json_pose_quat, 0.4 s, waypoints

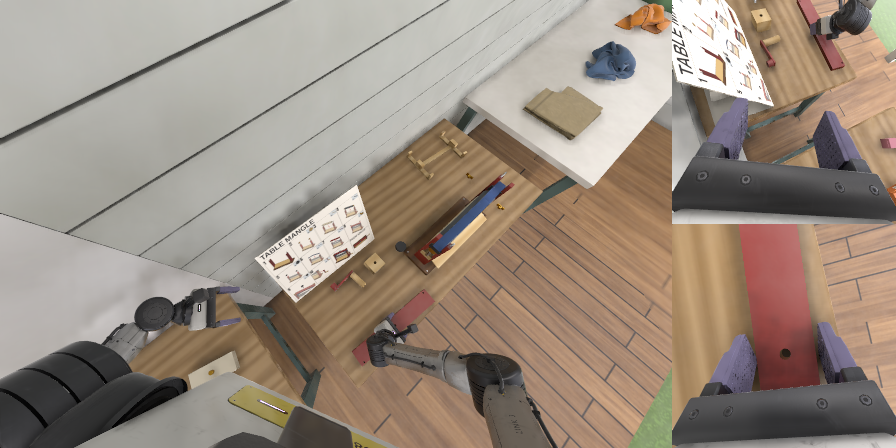R 264 -202 24, 54 -35 -77, -54 -84 0, 65. L 145 292 310, 41 -71 -57, -86 -50 0, 70. Base. Camera 212 19 1003, 34 13 -93, 35 -94 0
{"right": {"position": [0.264, -0.202, 0.024], "rotation": [0.097, 0.902, -0.263, 0.328], "gripper": 0.065}, "left": {"position": [0.145, 0.292, 0.310], "rotation": [0.229, 0.769, -0.443, 0.401], "gripper": 0.070}, "base": [0.000, 0.000, 0.000]}

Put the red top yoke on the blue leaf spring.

{"right": {"position": [0.264, -0.202, 0.030], "rotation": [0.098, 0.901, -0.263, 0.332], "gripper": 0.049}, "left": {"position": [0.146, 0.291, 0.310], "rotation": [0.232, 0.769, -0.439, 0.402]}}
